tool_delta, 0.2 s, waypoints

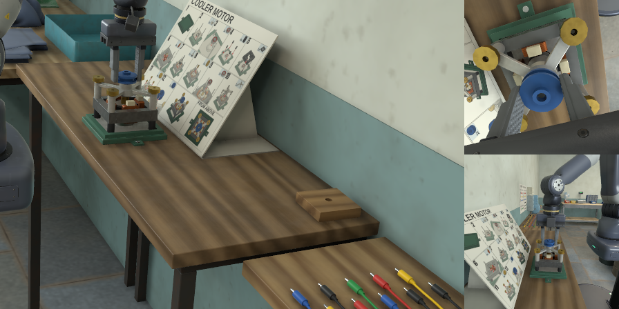R -182 493 1639, 0 100 1, -89 0 -46, 43. Camera 1442, 4 37 93, 99 -10 0

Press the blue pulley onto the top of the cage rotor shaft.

R502501511500500500491
